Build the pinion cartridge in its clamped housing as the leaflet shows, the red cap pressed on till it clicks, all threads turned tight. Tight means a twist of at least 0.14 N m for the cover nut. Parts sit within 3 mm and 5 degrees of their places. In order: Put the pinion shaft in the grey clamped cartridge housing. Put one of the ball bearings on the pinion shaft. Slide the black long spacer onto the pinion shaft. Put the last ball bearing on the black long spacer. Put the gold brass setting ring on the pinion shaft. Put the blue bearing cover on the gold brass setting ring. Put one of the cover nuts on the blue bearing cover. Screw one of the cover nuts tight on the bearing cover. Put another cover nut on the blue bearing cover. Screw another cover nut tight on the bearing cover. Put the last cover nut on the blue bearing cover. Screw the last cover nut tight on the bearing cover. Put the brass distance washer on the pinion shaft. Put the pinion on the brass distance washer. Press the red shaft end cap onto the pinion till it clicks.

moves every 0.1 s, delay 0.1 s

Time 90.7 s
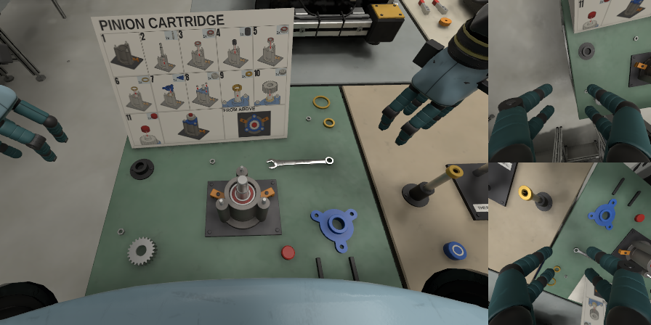C561 R570581312499600500415499448047t519468631i519532630m481531631r481469631e623547261 L413582303507600501599493487049t519532631i519468631m481468631r481532631e372546238

L511502502499494499500
L511500503499495500500
L511499503499496501500e502508516
L510498503499496502500
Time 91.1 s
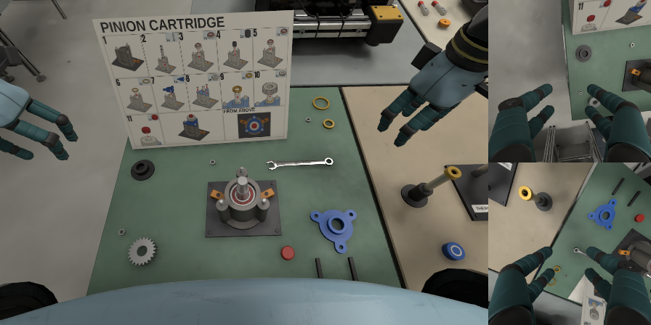C561 R570581312500600500415500448047t519468631i519532630m481531631r481469631e623547261 L417583304508600500599492494049t519532631i519468631m481468631r481532631e372554243

L509497502500496502500e500489509
L508497502500496503500
L506497502500497503500
L504497502500497503500e501492509
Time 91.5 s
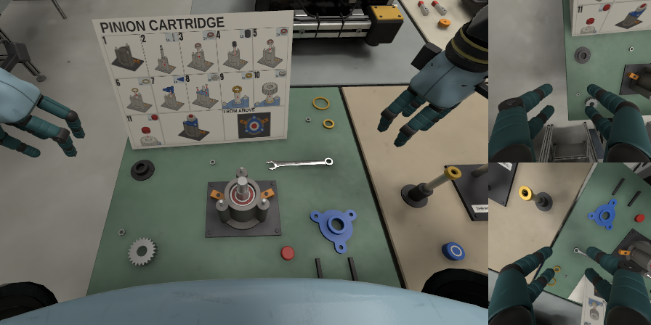C561 R570581312500600500415500448047t519468631i519532630m481531631r481469631e623547261 L420582305505600500600495499049t519532631i519468631m481468631r481532631e373553247

L503497501500498503500
L502497500500498503500
L501498500500498503500
L501498500
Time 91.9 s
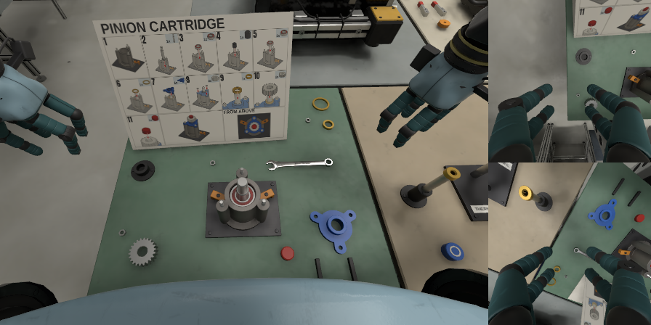C561 R570582312500600500415500448047t519468631i519532630m481531631r481469631e623547260 L421582305502600500600498501049t519532631i519468631m481468631r481532631e373552250

hold
hold
hold
B500500501
B501498510
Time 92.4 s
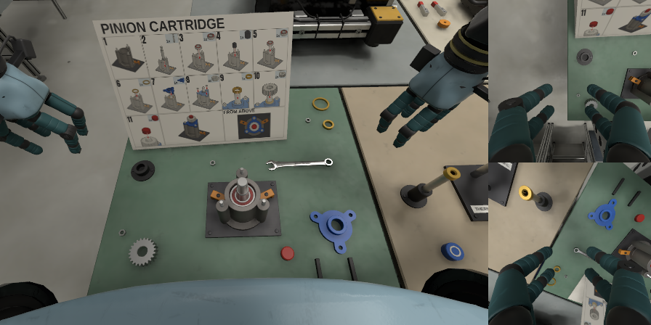C561 R570582312500600500415499448047t519468631i519532630m481531631r481469631e623547260 L421582306500600500600500502049t519532631i519468631m481468631r481532631e374552251

B502494526
B502491541
B503490547
B503491541
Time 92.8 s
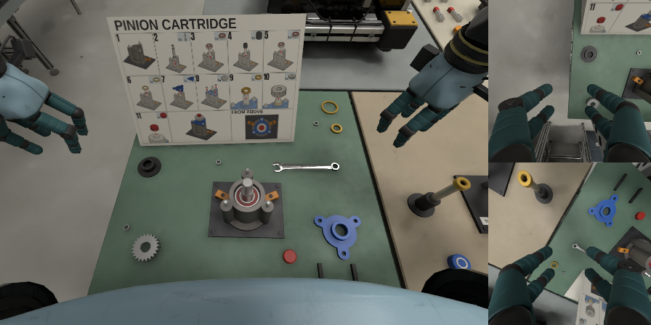C561 R570582312500600500415500448047t519468631i519532630m481531631r481469631e623547260 L421582306500600499600500502049t519532631i519468631m481468631r481532631e374552251

B501494525
hold
L499499498
hold
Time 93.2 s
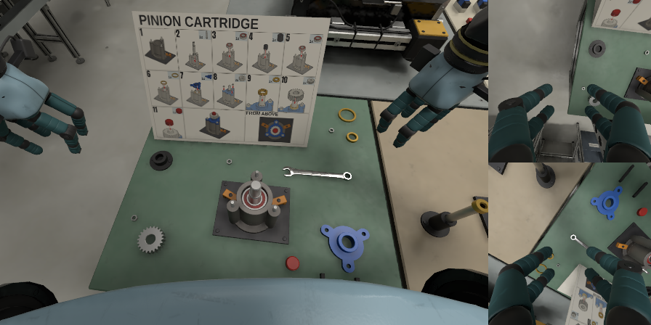C561 R569582312499600500415499448047t519468631i519532630m481531631r481469631e622547260 L421582305500600499600500502049t519532631i519468631m481468631r481532631e374552250

hold
hold
hold
hold
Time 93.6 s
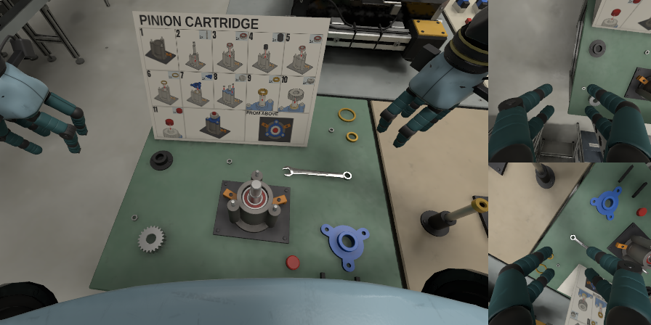C561 R570582312500600500415500448047t519468631i519532630m481531631r481469631e623547260 L421582306500600500600500502049t519532631i519468631m481468631r481532631e374552251

hold
R500496502t499498500i500502500m500503500r500497500
R501495508500501499500
R502505520
R504520532500502500500
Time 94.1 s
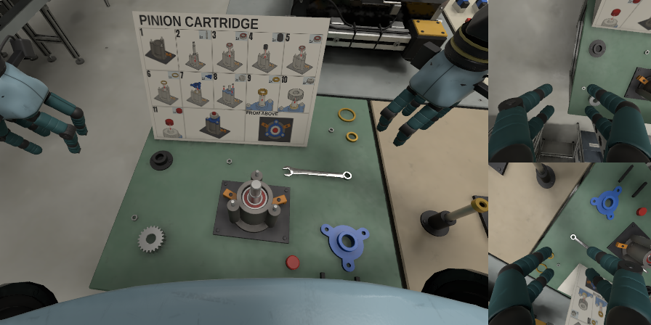C561 R570581313500600500415500448049t518467631i519533630m481533631r481467631e622547261 L421582306500600500600500502049t519532631i519468631m481468631r481532631e374552251

R505537544500504500500
R506547553501505500500
R507553558501505500500
R507554560502505499500
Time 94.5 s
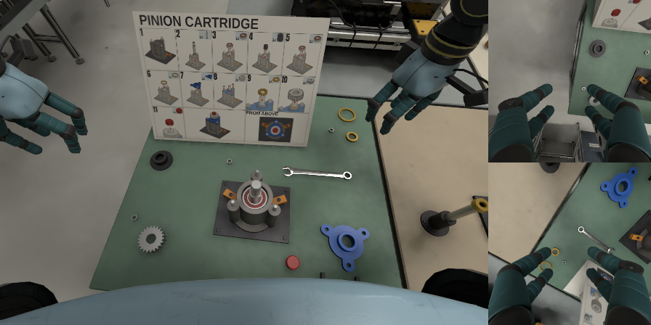C561 R571590326500600499413499451051t518466631i519533630m481534631r481466631e619550269 L421582306500600500600500502049t519532631i519468631m481468631r481532631e374552251

R508555560502505499500
R507555560502505499500e470517535
R507554559502505500500e466516535
R507551556502504499500
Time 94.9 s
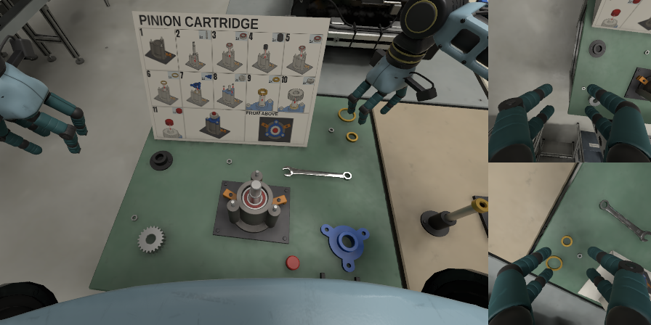C561 R573606343500600498411499455051t518466631i519533630m481534631r481466631e611556280 L421582306500600500600500502049t519532631i519468631m481468631r481532631e374552251

R506542545502504499500
R504531533
R503518519
hold
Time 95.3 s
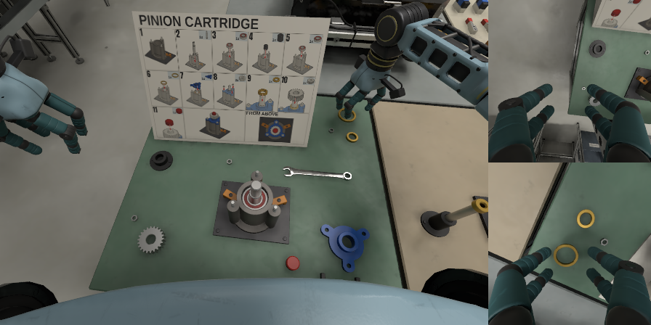C561 R575622361500600498408499460051t518466631i519533630m481534631r481466631e599561290 L421582305500600500600500502049t519532631i519468631m481468631r481532631e374552250

R501502502
hold
hold
R500500499501500500500
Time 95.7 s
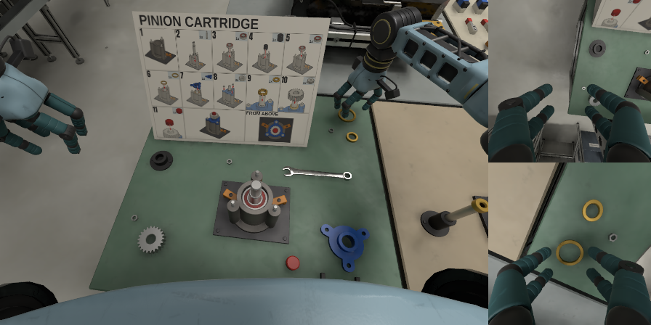C561 R576625365500600499408500460051t518466631i519533630m481534631r481466631e597562291 L421582305500600500600500502049t519532631i519468631m481468631r481532631e374552250

hold
R500499499
hold
hold
hold
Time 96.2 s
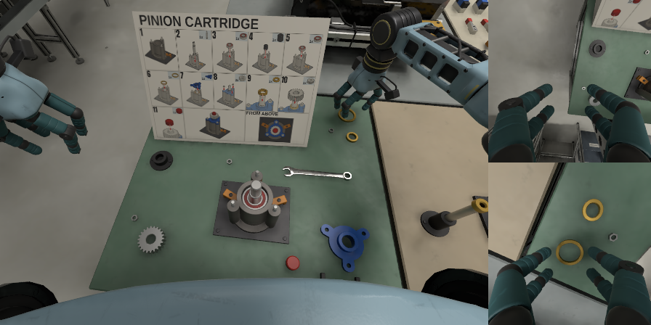C561 R576625365500600500408500460051t518466631i519533630m481534631r481466631e597562291 L421582305500600500600500502049t519532631i519468631m481468631r481532631e374552250

R500507500
R499514500
R499519499
R499518498
R500512498
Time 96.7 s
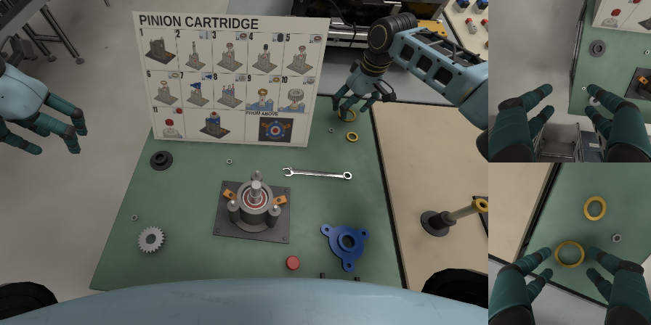C561 R575629365500600500408500460051t518466631i519533630m481534631r481466631e596563292 L421582305500600500600500502049t519532631i519468631m481468631r481532631e374552250

hold
hold
hold
hold
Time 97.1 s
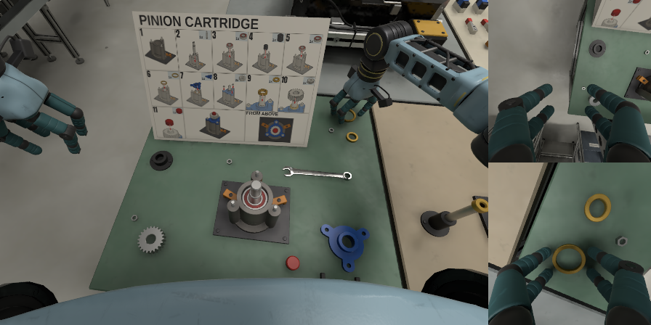C561 R575632365500600500408500460051t518466631i519533630m481534631r481466631e596565292 L421582305500600500600500502049t519532631i519468631m481468631r481532631e374552250

Rt500505501i500496501m500495501r500505501
hold
Rt500505500i500496500m500495500
Rt500506500i500495500m500495500r500505500
Rt500506500i500495500m500494500r500506500
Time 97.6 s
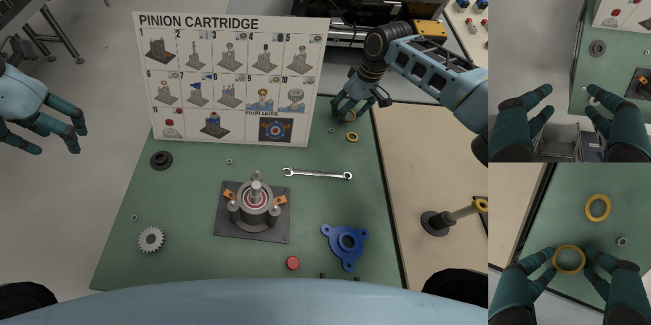C561 R575632365500600500408500460042t518471631i519530631m481529631r481470631e596565291 L421582305500600500600500502049t519532631i519468631m481468631r481532631e374552250

Rt500505500i500495500r500506500
Rt500501500i500499500m500495500r500506500
Ri500501500m500499500r500506500
Ri500501500r500503500
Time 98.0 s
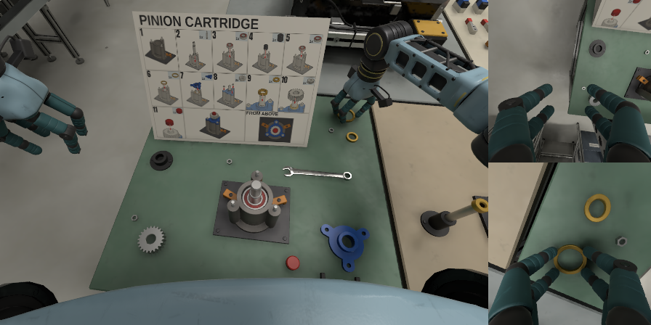C561 R575632365500600500408500460036t518475632i519527631m481525632r481477632e596565292 L421582305500600500600500502049t519532631i519468631m481468631r481532631e374552250

Rt500506498i500493498m500493498r500506498
Rt500508498i500489498m500490497r500507497
hold
Rm500492498r500507498
Rt500505499i500493498m500492498r500508498
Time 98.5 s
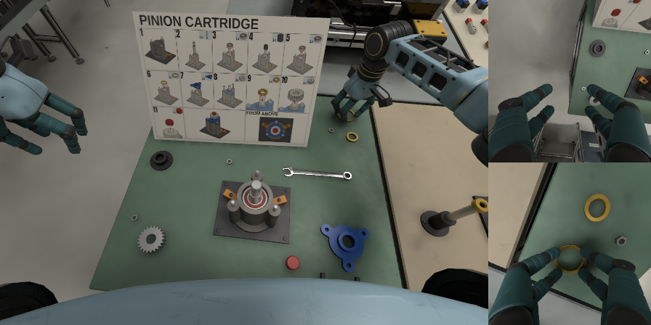C561 R575632365500600500408500460026t518479630i519522630m481520630r481481630e596565292 L421582305500600500600500502049t519532631i519468631m481468631r481532631e374552251

R501499499t500506499i500492498m500491498r500509498
R501494499t500507498i500490497m500489497r500510497
R501486499i500489497m500488496r500512496
R500476499t500508498i500488497m500487496r500513496
R500472499t500509497i500486496m500486495r500514495
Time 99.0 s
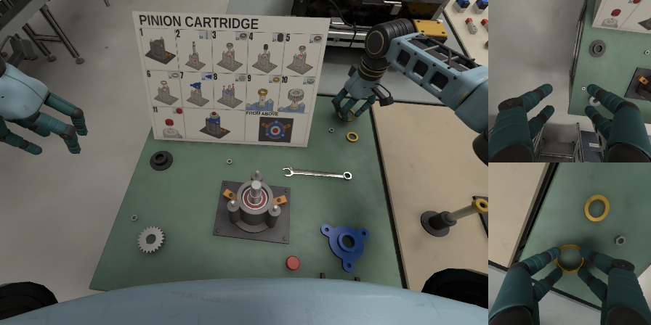C561 R575630365500600500408500460026t518480630i519522630m481520630r481481630e596564291 L421582305500600499600500502049t519532631i519468631m481468631r481532631e374552250

R500473499
R500480499
hold
hold
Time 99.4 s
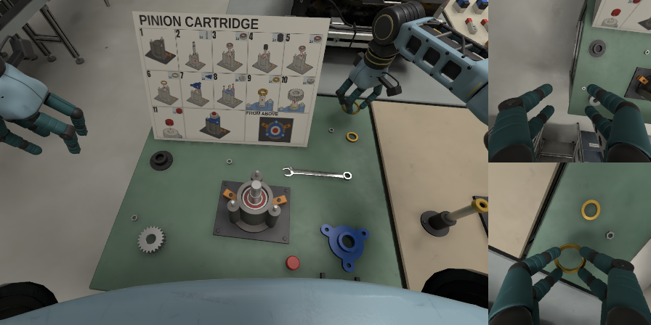C561 R575622365500600500408500460026t519480630i519522630m481520630r481481630e598561291 L421582305500600500600500502049t519532631i519468631m481468631r481532631e374552250

hold
hold
R499487498
R496474495
R486462484e511485494
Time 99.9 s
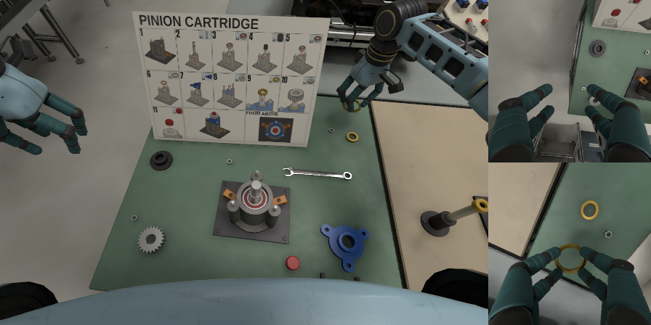C561 R575620365500600500408500460026t519480630i519522630m481520630r481481630e598560291 L421582305500600500600500502049t519532631i519468631m481468631r481532631e374552250

R474457471e516483490
R460462457
R451470447
R446476442
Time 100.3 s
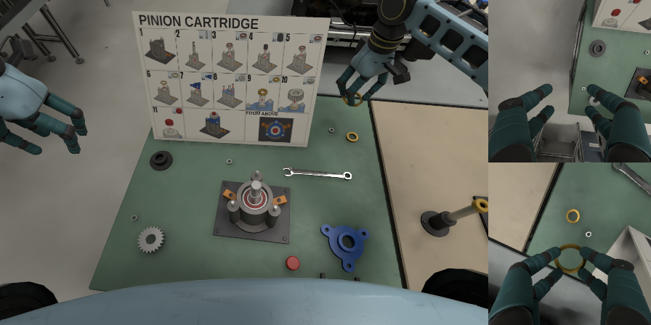C561 R570609359500600501408501460026t519480630i519522630m481520630r481481630e602555288 L421582305500600499600500502049t519532631i519468631m481468631r481532631e374552250

R444479440499500501500
R444480439
R443480439
R443480439
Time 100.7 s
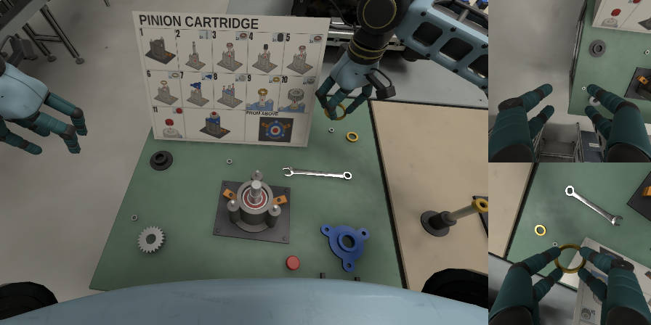C561 R550600339501600502408501461025t519480630i519522630m481520630r481481630e605554286 L421582305500600499600500502049t519532631i519468631m481468631r481532631e374552251

R443480439e484493515
R443480439e478493519
R444480439e469492523
R443479439e464484525 Le500499501
